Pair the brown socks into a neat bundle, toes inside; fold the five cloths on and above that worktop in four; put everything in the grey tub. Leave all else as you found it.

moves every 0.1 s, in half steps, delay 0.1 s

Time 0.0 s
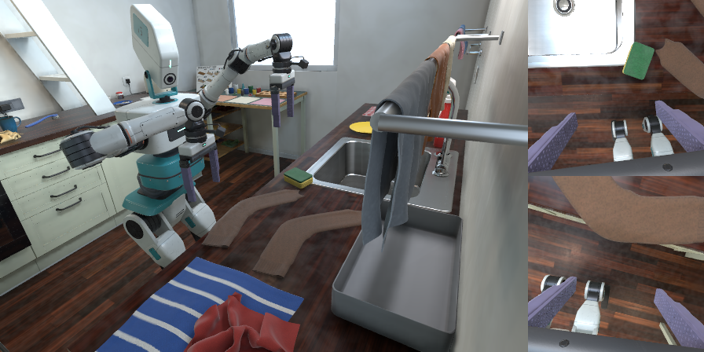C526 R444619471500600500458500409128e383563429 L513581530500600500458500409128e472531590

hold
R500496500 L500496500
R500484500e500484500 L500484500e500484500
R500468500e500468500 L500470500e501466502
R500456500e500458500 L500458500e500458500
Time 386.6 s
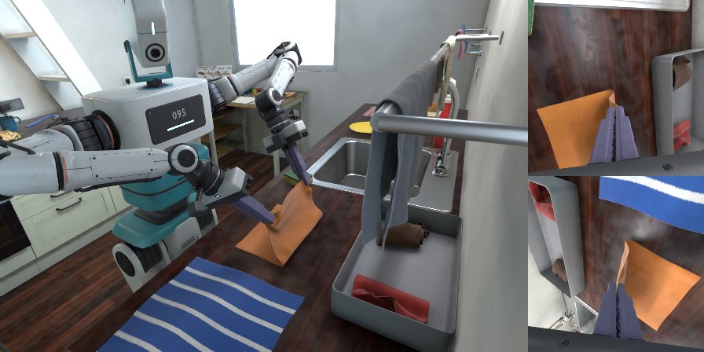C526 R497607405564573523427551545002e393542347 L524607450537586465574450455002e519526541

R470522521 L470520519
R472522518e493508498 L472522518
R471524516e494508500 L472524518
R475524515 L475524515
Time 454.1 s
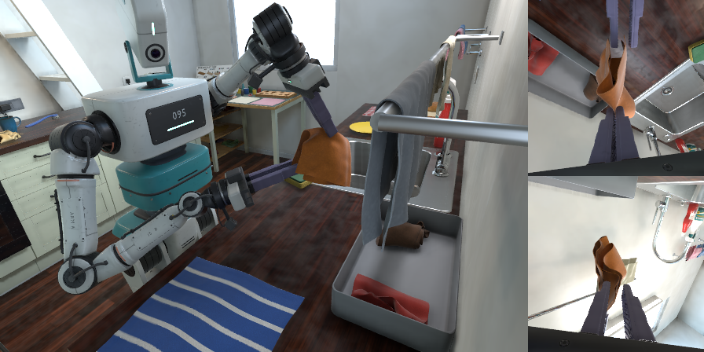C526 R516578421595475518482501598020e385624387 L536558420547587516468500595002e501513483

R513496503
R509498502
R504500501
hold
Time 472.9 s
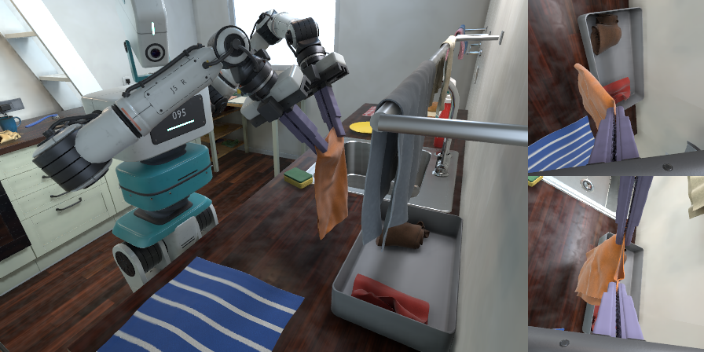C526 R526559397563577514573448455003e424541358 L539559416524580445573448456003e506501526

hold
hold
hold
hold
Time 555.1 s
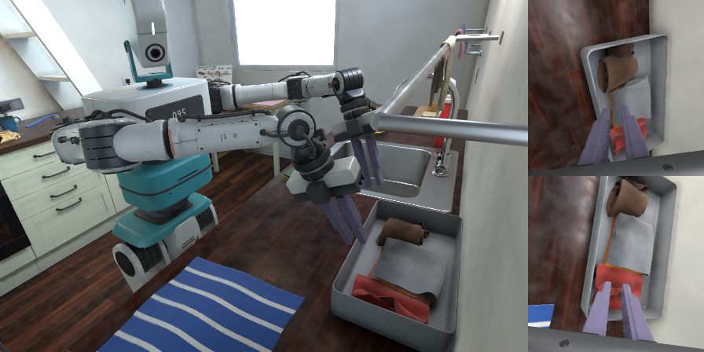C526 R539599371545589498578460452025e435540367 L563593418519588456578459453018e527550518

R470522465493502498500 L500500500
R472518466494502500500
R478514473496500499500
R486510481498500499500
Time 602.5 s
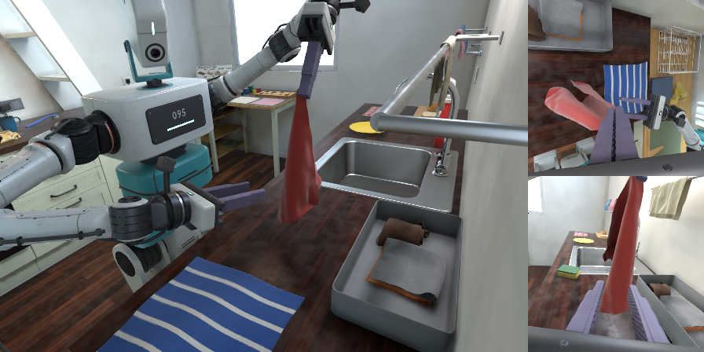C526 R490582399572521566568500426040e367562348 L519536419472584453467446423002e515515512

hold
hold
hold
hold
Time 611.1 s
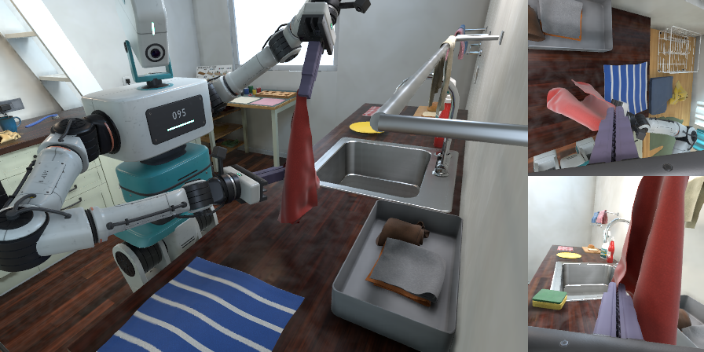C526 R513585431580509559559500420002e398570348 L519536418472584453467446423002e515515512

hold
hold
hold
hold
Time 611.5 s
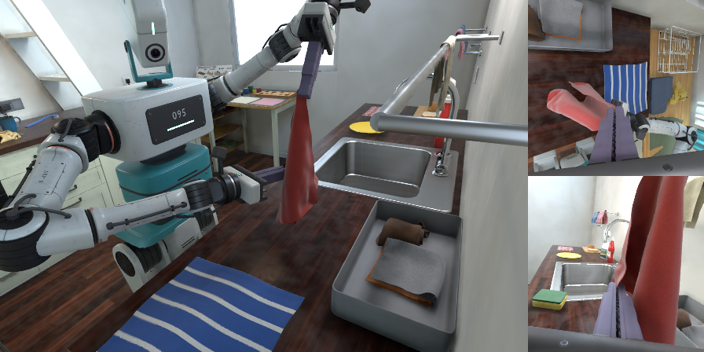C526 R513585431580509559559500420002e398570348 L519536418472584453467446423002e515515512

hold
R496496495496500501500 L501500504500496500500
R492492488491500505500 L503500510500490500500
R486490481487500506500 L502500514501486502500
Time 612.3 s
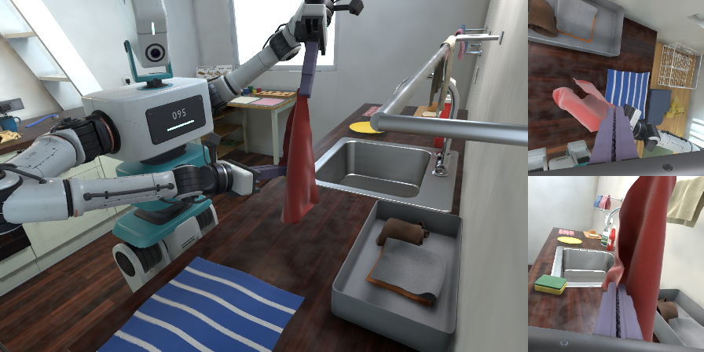C526 R509582424579522557560492420002e395552346 L520536423479583449481445418002e516515520

R480482472478500510500 L500504521502476501500
R482482474478500510500 L500504521502476501500
R482482474478500510500e478436518 L498504517501476504500
R482480474480498510500e475450515 L498508517501476504500
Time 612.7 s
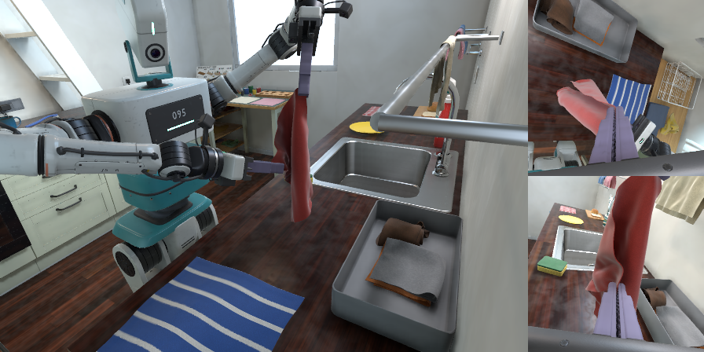C526 R505578418577537553561484423002e390532349 L520537427487584447498446416002e515514528

R482480472479500508500e474452518 L498508517501476504500
R480480474477500508500e478458518 L497508518501476504500
R482480478478500510500e481468515 L495510518501476502500
R482478478480500510500e480476512 L495512518501476502500
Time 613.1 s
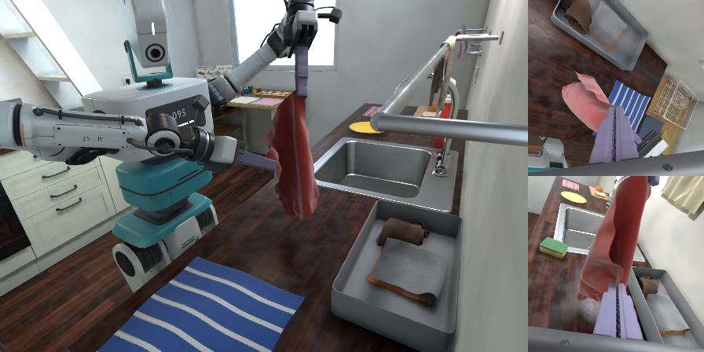C526 R500573412573550546563475426002e384522353 L519539431495584445515447417002e514513535

R482480478479498508500e484482511 L494512516503476503500
R482480480477498508500e488482510 L494514516503476503500
R483480482478500510500e492482510 L492514515501476504500
R483480484480500510500e494486510 L492514515501476504500e485488521
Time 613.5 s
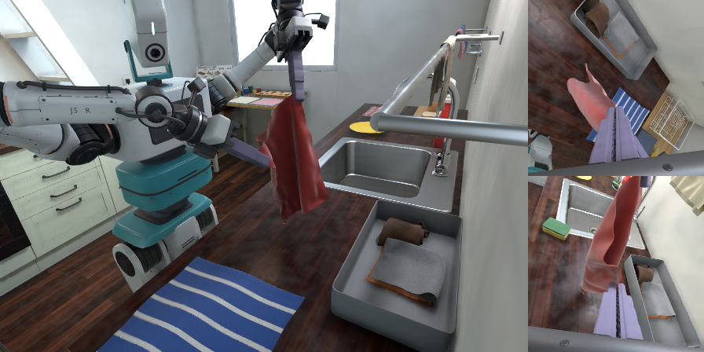C526 R496569408569562537565468431002e380518355 L518542435504584446531448421002e512512541

R481480484480500510500e494484510 L492514515501476502500
R481478484480500510500e495476514 L489514511501476502500
R480478487477498508500 L489516511501476504500
R480480487477498508500e499480513 L489518511501476504500
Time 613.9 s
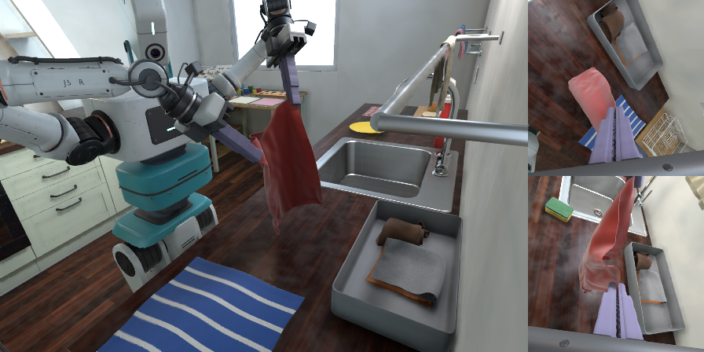C526 R492564404565572526568463437002e379514358 L515545438512585448547449428002e509510545

R480480487478500510500e502488508 L489520513501476502500
R478480489480500510500e504484513 L485520514503476503500
R478482494480498510500e503476518 L483520515501476504500
R479482498480498510500e506478515 L481520515501474502500
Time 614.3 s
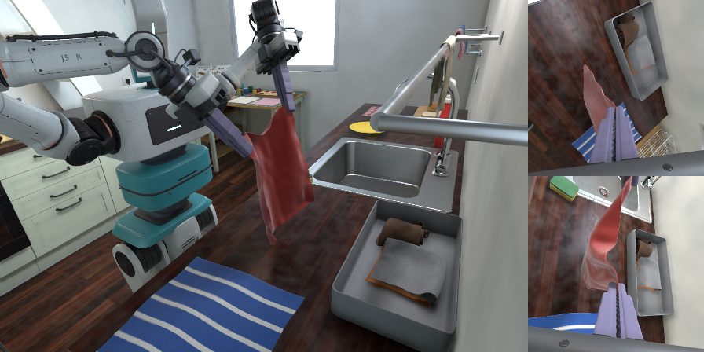C526 R487560401559579514571457444002e379510360 L512550440519585452560451437002e506508546

R478484502479500508500e510484512 L480520518501476502500
R472490506479500508500e506484513 L476518519501478504500
R471492508481500507500 L474516520501480504500
R475492507488500508500 L476512517502484501500
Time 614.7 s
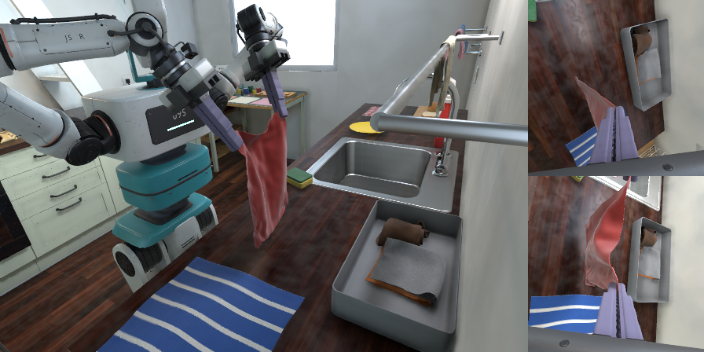C526 R482557402555584503573454450002e380506363 L508554444525586455570452448002e503504548

R479496506491500507500 L481510514502488501500
R488498503494498502500e502500499 L489506507501494502500
hold
hold
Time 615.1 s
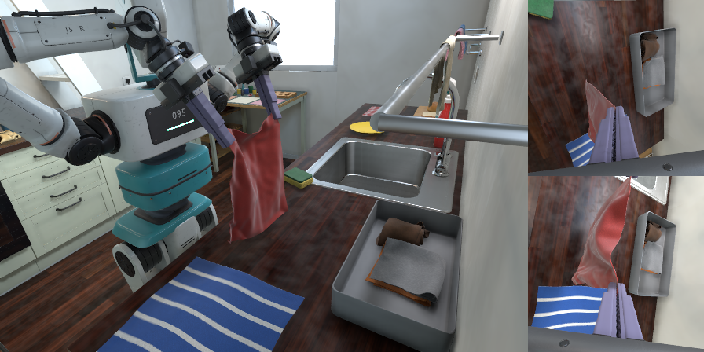C526 R478555403552586497575453454002e380503365 L504556447528586459575453454002e501502548

hold
hold
hold
hold
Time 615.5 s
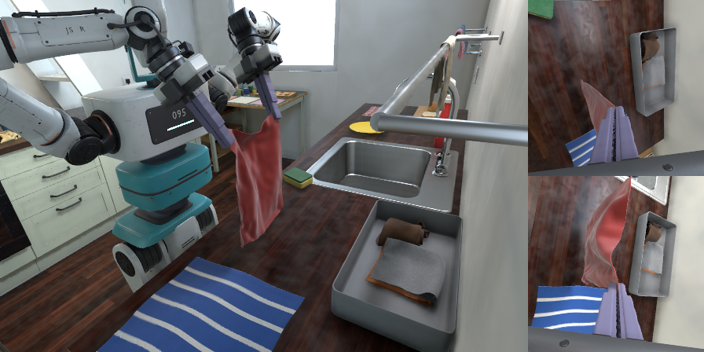C526 R478556403552586497575453454002e380504365 L504556447528587459575453454002e501502548

hold
hold
hold
hold
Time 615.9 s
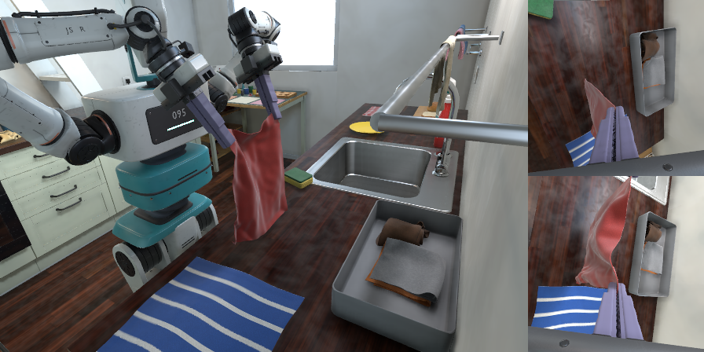C526 R478556403552586497575453454002e380504365 L504556447528587459575453454002e501502548

hold
hold
hold
hold
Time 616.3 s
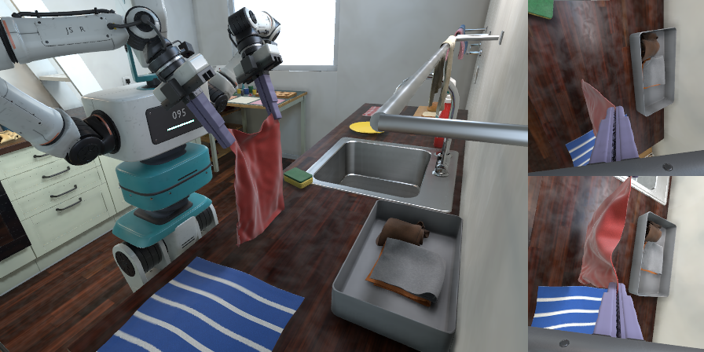C526 R478556403552586497575453454002e380504365 L504556447528587459575453454002e501502548

hold
hold
hold
hold
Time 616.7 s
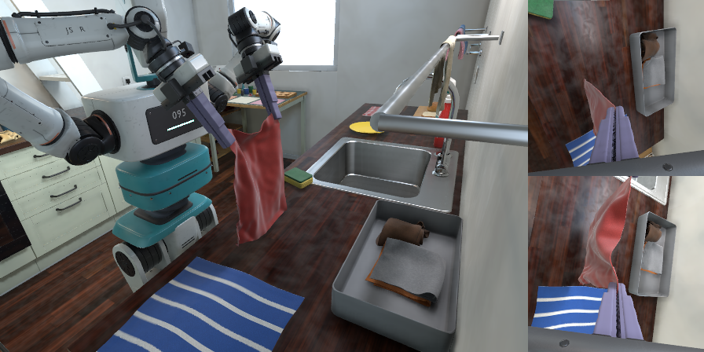C526 R478556403552586497575453454002e380504365 L504556447528587459575453454002e501502548

hold
hold
hold
hold
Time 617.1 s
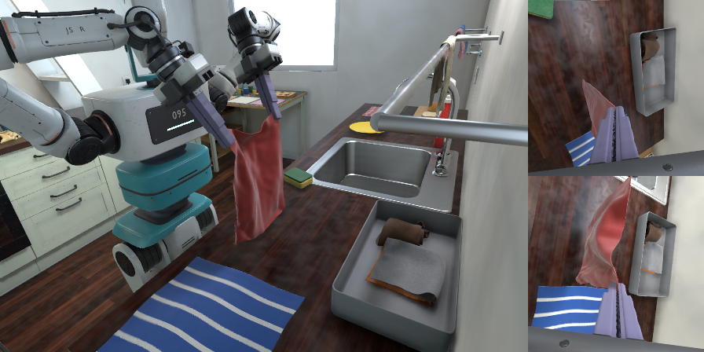C526 R478556403552586497575453454002e380504365 L504556447528587459575453454002e501502548

hold
hold
hold
hold
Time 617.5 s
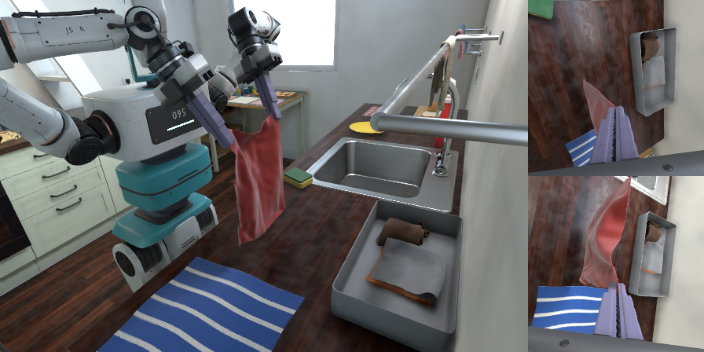C526 R478556403552586497575453454002e380504365 L504556447528587459575453454002e501502548

hold
hold
hold
hold
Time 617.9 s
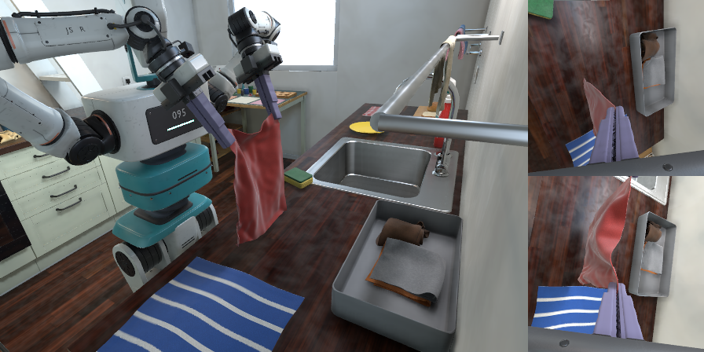C526 R478556403552586497575453454002e380504365 L504556447528587459575453454002e501502548

hold
hold
hold
R496500501 L496500501
R493502504e501506496 L493502506
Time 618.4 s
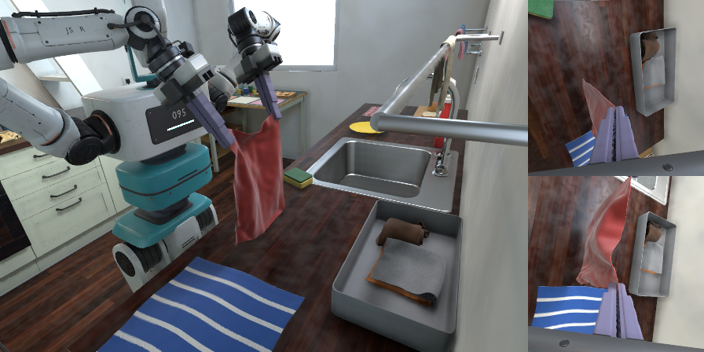C526 R478556403552586497575453454002e380504365 L504556447528587459575453454002e501502548

R487504506498502501500e500510494 L488504510499498498500
R483506507496502501500e498508494 L487504514501498496500e502504506
R482504509496500499500 L485504514e507508502
R482504509498500499500 L487504514501498498500e506506507
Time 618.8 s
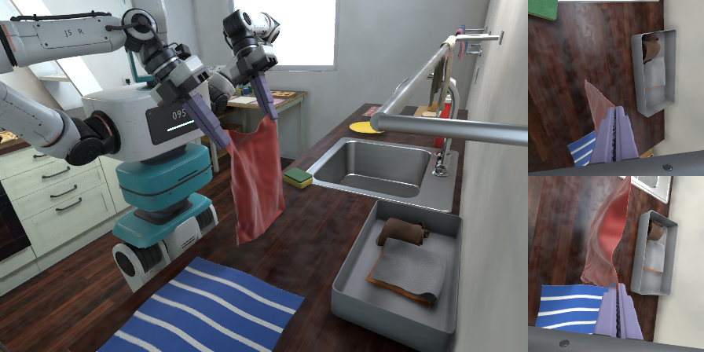C526 R475556404552585495575452454002e380505364 L502557449530586459575452454002e501503549

R480504510498500499500 L485506514e504506505
R481504507498502499500e496506495 L485504514501498498500e505506503
R485504506e504510491 L489504511e507506502
R491504505498500501500e504508493 L493502506e506506500
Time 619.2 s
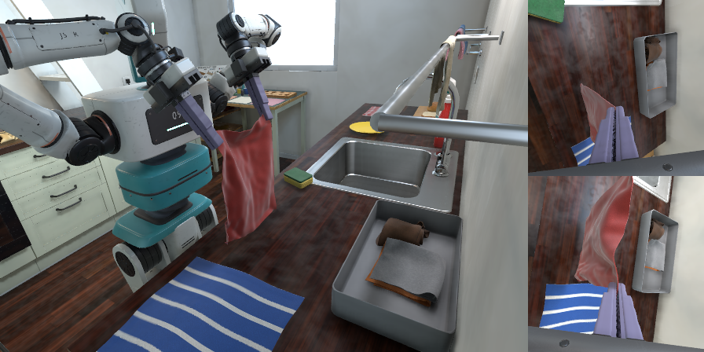C526 R471557406553585493574450454002e378506364 L498557452532586460574451455002e502504550

L497502503500500500500e504506501
hold
hold
hold
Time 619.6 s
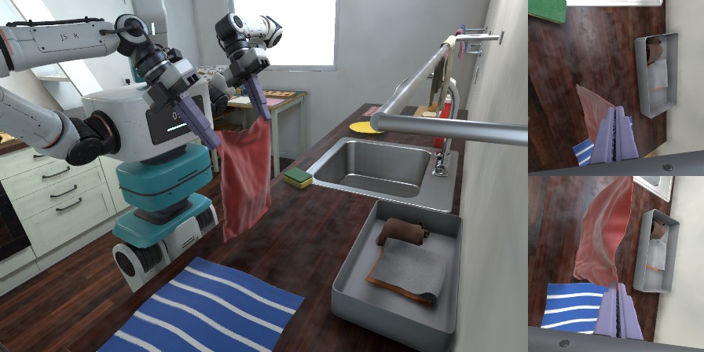C526 R470557407553585492574450455002e378507363 L498558453532586460574451455002e503505550

hold
hold
hold
hold
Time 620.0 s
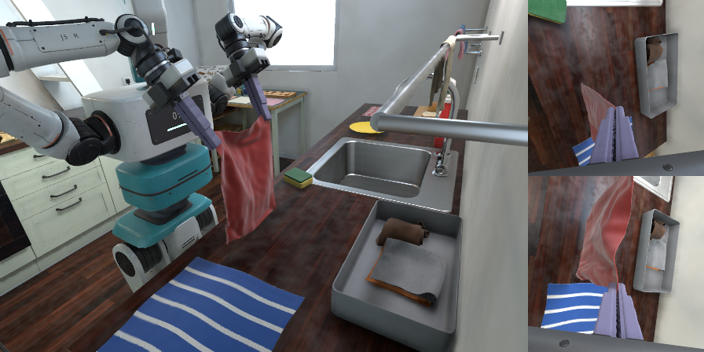C526 R470558407552585492574450455002e378507363 L498558453532586460574451455002e503505550

hold
hold
hold
hold
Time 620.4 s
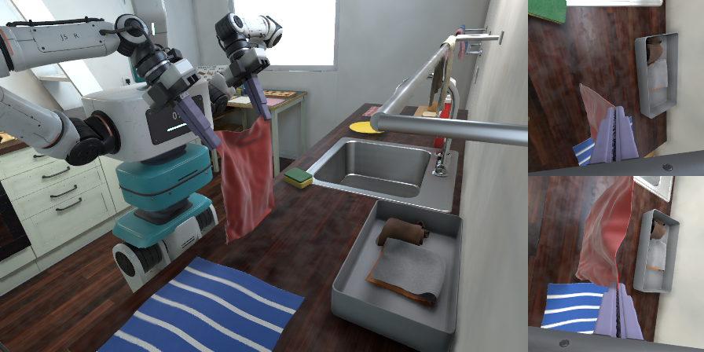C526 R470558407552585492574450455002e378507363 L498558453532586460574451455002e503505550

hold
hold
hold
hold
